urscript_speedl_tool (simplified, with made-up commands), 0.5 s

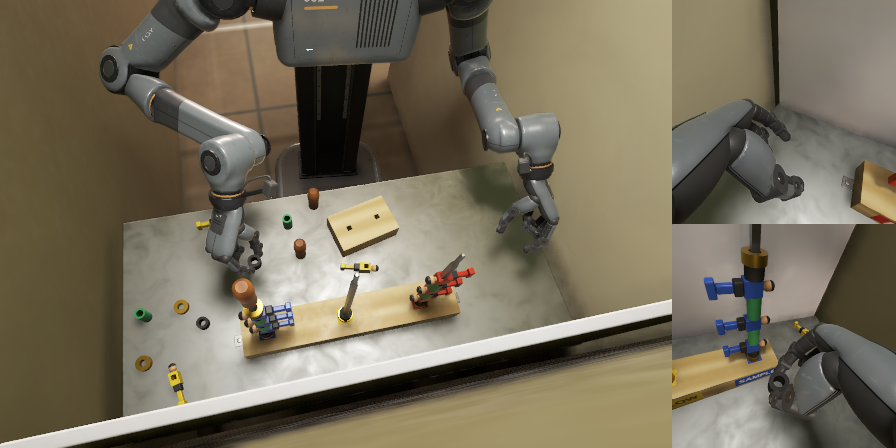R -137 783 266, 37 92 -14, -53 8 -84, 10, tips 16 26 123, 25 61 125, 6 45 63, -14 43 57. L 421 797 334, -39 82 -42, -83 -11 54, 32, tips 17 -13 123, 27 -80 125, 6 -44 75, -13 -40 66. Camera 949, 4 91 41, 100 -4 0

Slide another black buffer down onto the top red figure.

right: speedl(in_tool([0.194, -0.122, -0.031, 0.08, 0.01, -0.18]), a=5)
right: rq_move(255)
right: set_thumb([0.000, 0.000, 0.000])
right: set_index([0.000, 0.000, 0.000])
right: set_middle([0.000, 0.000, 0.000])
right: set_ring([0.000, 0.000, 0.000])
left: speedl(in_tool([0.000, 0.000, 0.000, 0.00, 0.00, 0.00]), a=5)
left: rq_move(170)
left: set_thumb([0.000, 0.000, 0.000])
left: set_index([0.000, 0.000, 0.000])
left: set_middle([0.000, 0.000, 0.000])
left: set_ring([0.000, 0.000, 0.000])
